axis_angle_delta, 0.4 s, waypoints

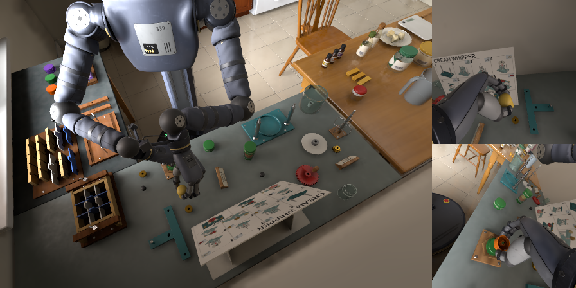R 416 -14 824, 0 -1 -100, -24 97 -1, 31, tips 15 24 124, 24 70 125, 6 70 125, -10 40 60, -21 40 54. L 609 73 993, 29 -31 -91, -73 -69 0, 25, tips 15 -24 125, 24 -63 126, 7 -65 125, -10 -43 56, -22 -42 51. Base. Camera 835 191 1655, -50 -1 -86, 5 100 -4

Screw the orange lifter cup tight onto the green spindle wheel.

right position: 0.0 0.0 -0.2; rotation: 0.01 -0.01 -1.00 47.8; gripper: 1.6; thumb: 0.2 1.5 -0.4; index: -0.1 -0.8 -0.1; middle: 0.0 -0.7 -0.2; ring: 0.0 0.1 -0.3; little: 0.0 0.1 -0.2
left position: 0.0 0.0 0.0; gripper: 1.0; thumb: 0.2 -1.5 -0.4; index: -0.1 0.7 -0.2; middle: -0.1 0.6 -0.2; ring: 0.0 0.0 0.0; little: 0.0 0.0 0.0
base: 0.0 0.0 0.0
